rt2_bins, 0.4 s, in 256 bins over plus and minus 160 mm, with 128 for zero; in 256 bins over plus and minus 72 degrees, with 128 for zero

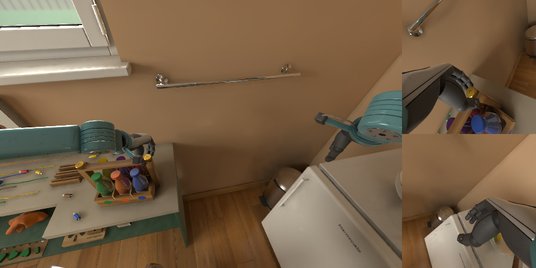R 467 -335 292, 0 0 -100, 77 -64 0, 40, tips 15 20 124, 21 74 126, 4 74 125. L 439 255 198, -1 1 -100, -99 11 1, 30, tips 15 -24 124, 21 -69 125, 4 -69 125. Base. Camera 126 12 644, 72 10 -69, 14 -99 0

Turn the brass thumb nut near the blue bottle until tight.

0 128 128 128 128 128 128 149 128 128 128 128 128 128 128 128 128 129 128 128 128 127 206 195 128 125 128 128 131 128 128 132 128 128 128 128
